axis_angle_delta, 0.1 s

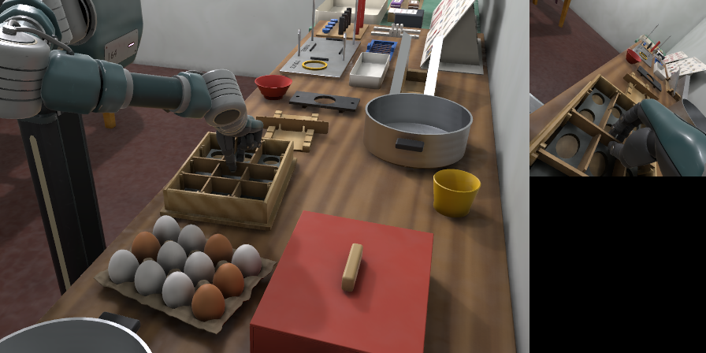R 403 -96 56, -1 9 -100, -9 99 9, 0, tips 15 38 124, 24 52 125, 6 52 125, -10 42 56, -22 42 51. Base. Camera 747 -964 566, -27 82 -50, 95 31 0

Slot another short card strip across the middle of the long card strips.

position: 0.0 0.0 -0.5; rotation: 0.30 -0.94 -0.15 0.1; thumb: 0.1 0.9 -0.3; index: -0.2 -0.5 -0.2; middle: 0.0 -0.5 -0.2; ring: 0.0 0.0 0.0; little: 0.1 -0.1 0.1
base: 0.0 0.0 0.0
